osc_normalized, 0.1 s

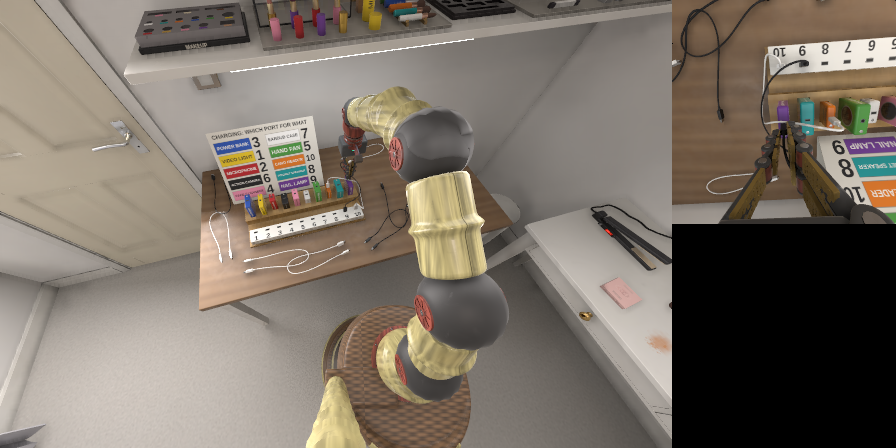R 694 142 148, 9 2 -100, -26 97 -1, 10. Base. Camera 46 194 830, 51 0 -86, 1 -100 0

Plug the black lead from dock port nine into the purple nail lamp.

[0.006, 0.002, -0.006, 0.000, 0.000, 0.000, 0.99, 0.000, 0.000, 0.000]
